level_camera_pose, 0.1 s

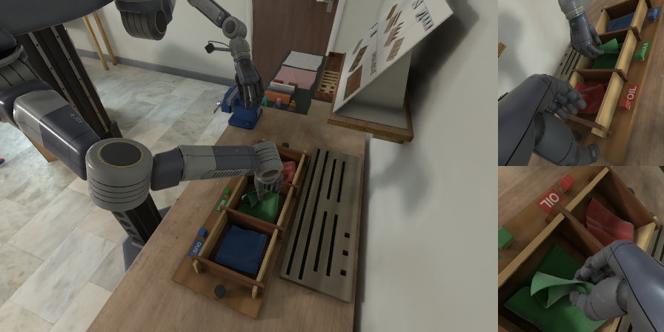R 46 634 455, -6 97 -23, 26 24 94, 0, tips 16 41 123, 21 55 125, 4 55 125, -13 51 122, -28 52 109. L -8 491 768, 3 100 -9, -39 10 92, 50, tips 15 -14 124, 21 -80 125, 4 -80 125, -12 -80 121, -28 -82 109. Base. Camera 720, 1 74 68, 100 -1 0
R512658364494597477526524594000t500500500i500500500m500500500r500500500l500500500 L498623442503600491461510592050t500500500i500500500m500500500r500500500l500500500 B500500500

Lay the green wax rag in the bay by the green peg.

R512660365495598479526521594000t502517493i499491497m500496498r500501500 Lt500499500i500501500r500499500
